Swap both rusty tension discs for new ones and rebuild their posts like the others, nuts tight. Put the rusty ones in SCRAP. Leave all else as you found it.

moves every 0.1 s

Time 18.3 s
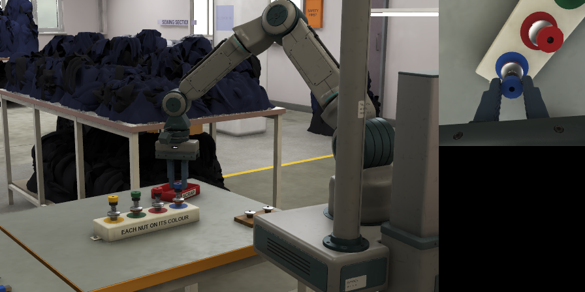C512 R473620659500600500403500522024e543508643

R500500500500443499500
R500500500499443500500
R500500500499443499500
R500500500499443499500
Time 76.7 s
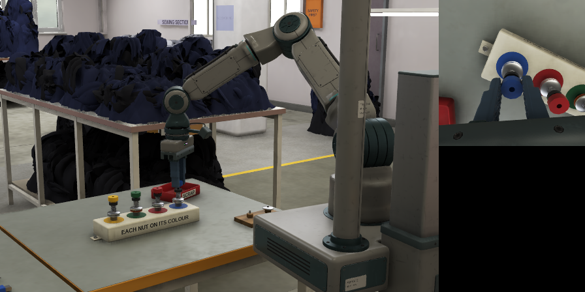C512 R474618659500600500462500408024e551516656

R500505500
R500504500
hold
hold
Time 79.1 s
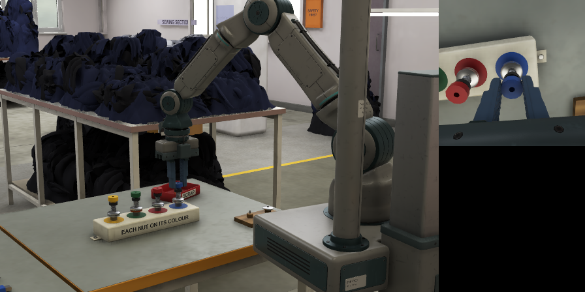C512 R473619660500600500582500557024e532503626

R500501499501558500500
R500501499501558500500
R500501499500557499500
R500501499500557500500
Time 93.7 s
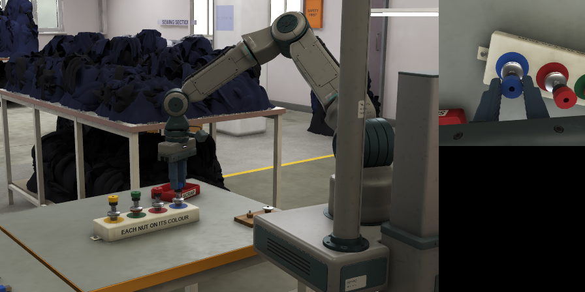C512 R474619659500600500445500417025e549515654

R500500500500557500500
R500500500501558500500
R500500500501558500500
R500500500501558500500
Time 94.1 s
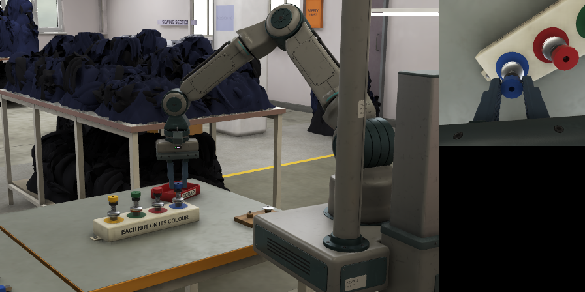C512 R474620659500600500400500492025e545511647

R500500500501558500500
R500500500501557500500
R500500500501557500500
R500499500501558500500
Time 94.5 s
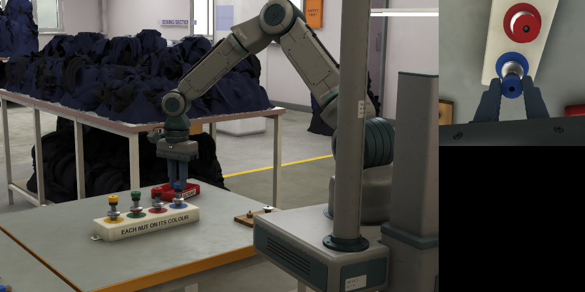C512 R473620659500600500425500566025e541507640

R500499500501558500500
R500499500501557500500
R500499500501557500500
R500499500501558500500
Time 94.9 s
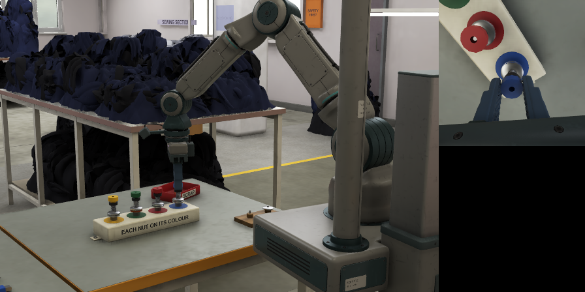C512 R473620659500600499496501600025e537505634

R500499500501558500500
R500499500501558500500
R500499500501557500500
R500499500501557500500
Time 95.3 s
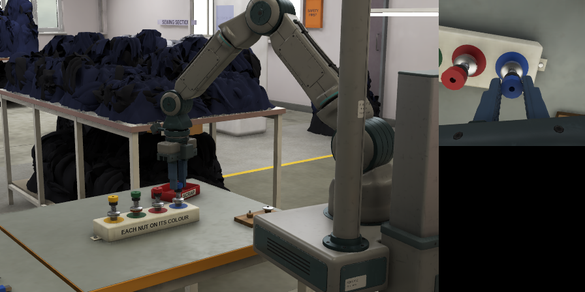C512 R473620659500600499562501578025e533504627

R500499500501557499500
R500499500501558499500
R500500500501558499500
R500500499501558500500
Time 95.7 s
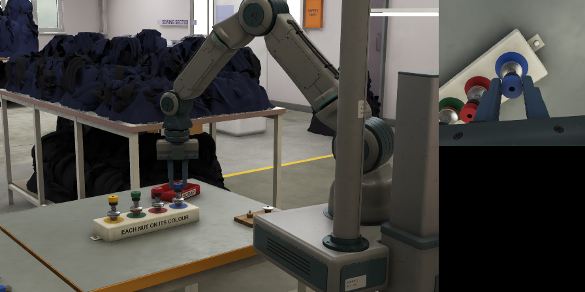C512 R473620660500600500600500500025e528503621

R500500499501558500500
R500500499500557500500
R500500499500557500500
R500500500500558500500
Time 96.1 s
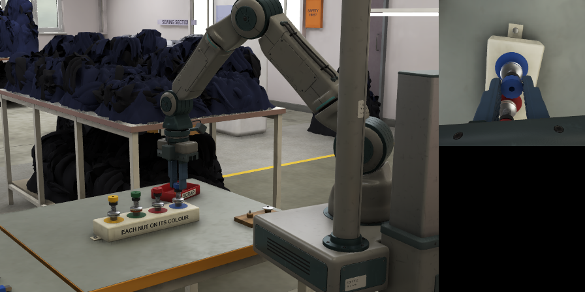C512 R473620660500600500569500428025e524504614

R500500500500558499500
R500500500500558499500
R500500499500557499500
R500500499501557500500
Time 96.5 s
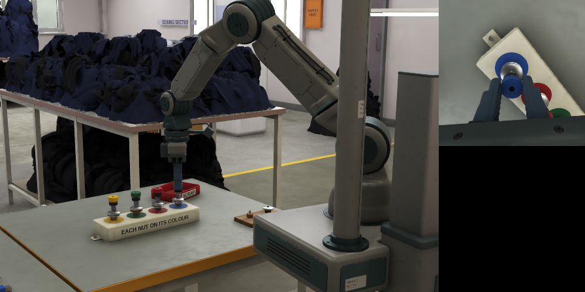C512 R473620660500600500495500400025e519506608

R500500499501554500500
R500500500501535500500
R500500500500515499500
hold
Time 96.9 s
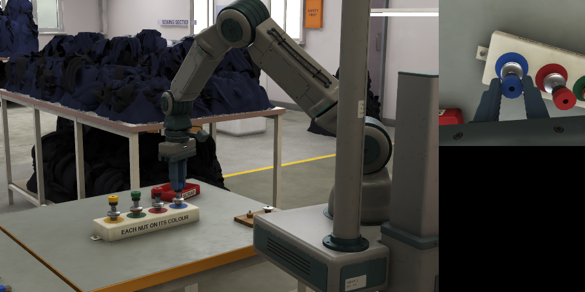C512 R473620660500600500447500416025e516508604

hold
R500500500501499500511
hold
hold
R500500499500500500500
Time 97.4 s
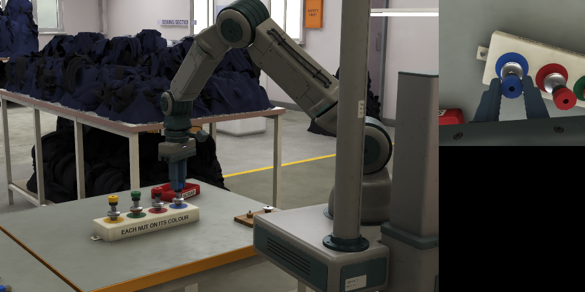C512 R473620660500600500447500415025e516508603

hold
hold
hold
hold
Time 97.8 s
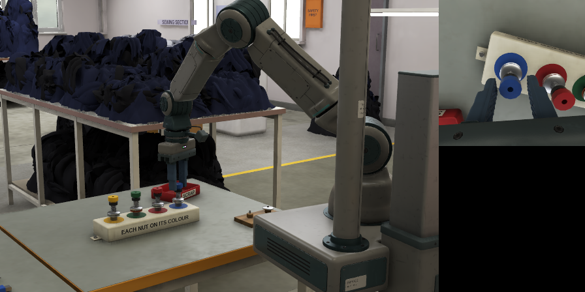C512 R473620659500600500447500415036e516508603

R501500501500496500500
R501500501500478500500
R500499501500457500500
R500499500499445500500
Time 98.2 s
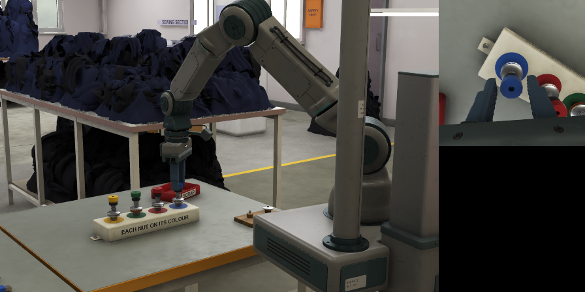C512 R473620660500600500483500401036e518507606

R500500500499442500500
R500500500500442500500
R500500500500442500500
R500500500499443500500
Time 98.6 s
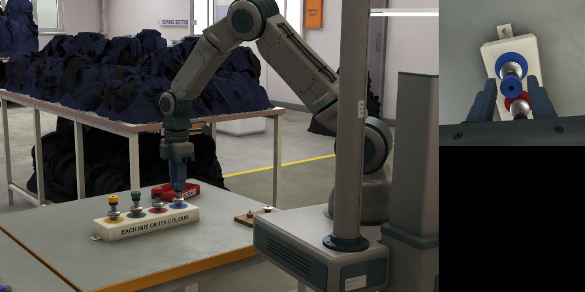C512 R473620659500600500560500420036e522505612

R500500500499443500500
R500499500499443500500
R500499500499442500500
R500500501499442500500
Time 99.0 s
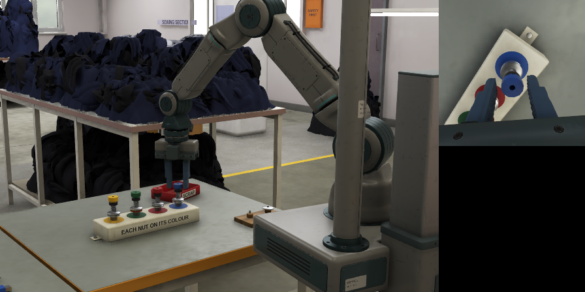C512 R473619659500600500597500477036e526504618

R500500500500443500500
R500500500500443501500e514499518
R500500500499442500500
R501500501499442500500
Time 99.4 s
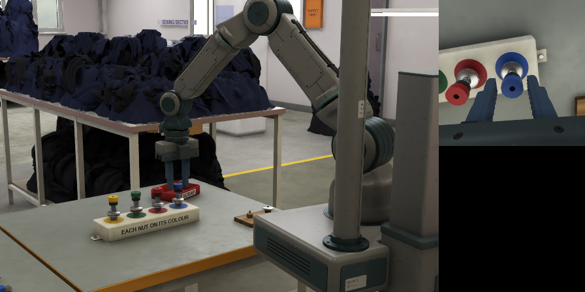C512 R473620659500600500584500555036e531504626

R500500500499443500500
R501500499500443500500
R501500500500443500500
R500500500500442500500
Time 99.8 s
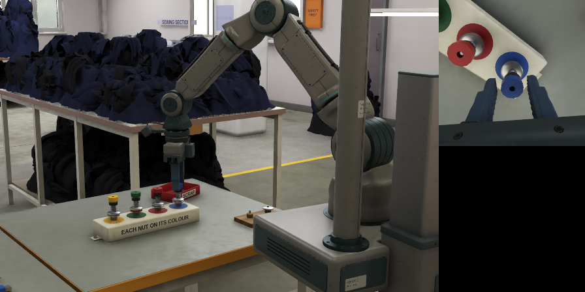C512 R473620659500600500509500600036e536504632

R500500500499442500500
R500500500499443500500
R500500500500443500500
R500500500500443500500
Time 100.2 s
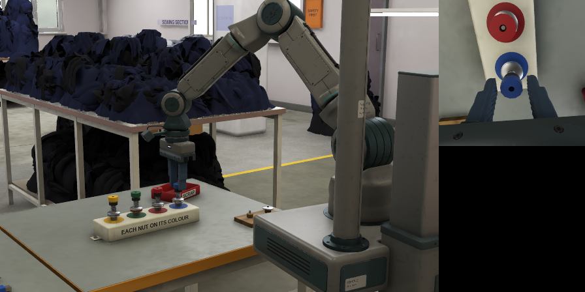C512 R473620659500600500442500581036e540506638

R501500499500442500500
R500500500500442500500
R500500500500443500500
R500500500499443499500
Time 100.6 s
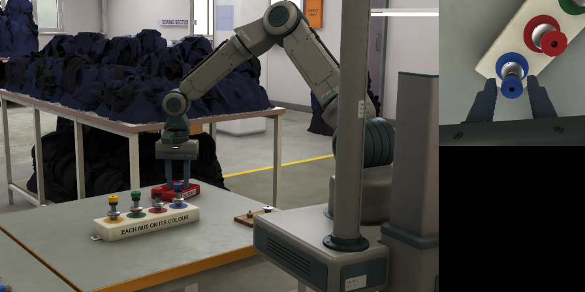C512 R473620659500600500400500505036e544509645

R500500500499443499500
R500500500500442500500
R500500500500442500500
R501501500499442500500e512515519
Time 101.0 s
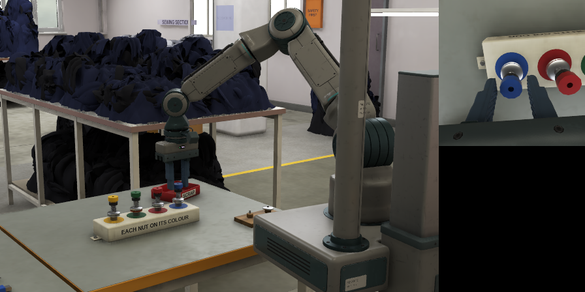C512 R473620659500600500428501431036e548514652

R501500501499447500500
R500500500500465500500
hold
hold
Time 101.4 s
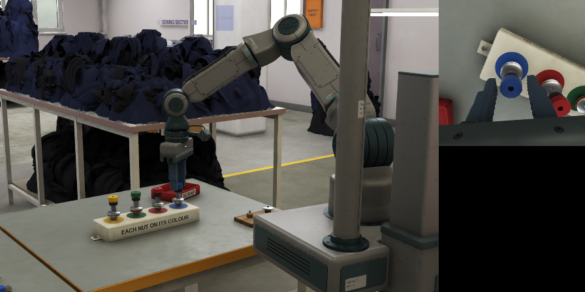C512 R473620659500600500462500408036e550518656

R501500500500500500464
hold
R500500500
hold
R500500500499504500500
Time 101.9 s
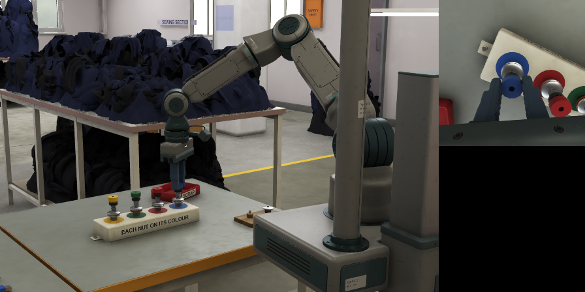C512 R474620659500600500462500407024e550518656

R500500500500523500500
R500500500500544500500
R500500500500557500500
R500500500501559500500
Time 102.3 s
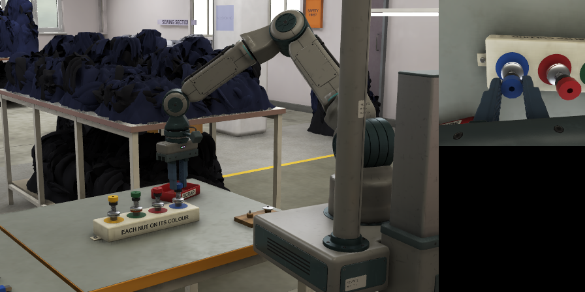C512 R474620659500600500422500438024e548514652

R500500500501559500500
R500500500501559500500
R500500500501559500500
R500500500501559500500
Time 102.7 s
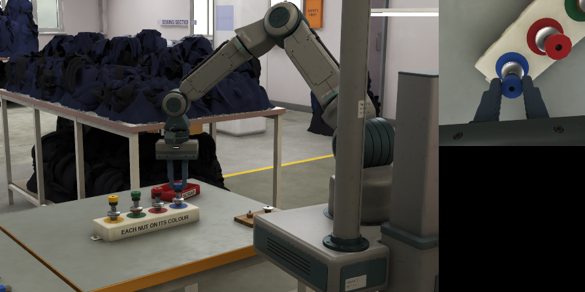C512 R474620659500600500401500515024e544510645

R500500500501558500500
R500500500501558500500
R500500500501559500500
R500500500501559500500
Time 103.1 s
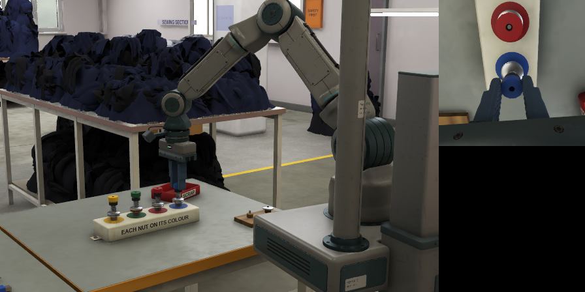C512 R473620659500600500444500583024e539506638

R500500500501559500500
R500500500501559500500
R500500500501559500500
R500500500501559500500
